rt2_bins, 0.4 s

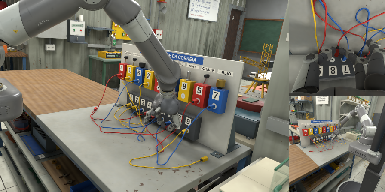R 709 -191 72, 32 18 -93, -15 98 14, 7, tips 0 -15 174, 30 95 176, 0 16 176, -30 108 170. Base. Camera -18 -828 467, 65 71 -27, 75 -65 9

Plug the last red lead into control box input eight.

0 148 124 119 128 128 128 255 128 128 128 128 128 128 128 128 128 128 128 128 128 128 128
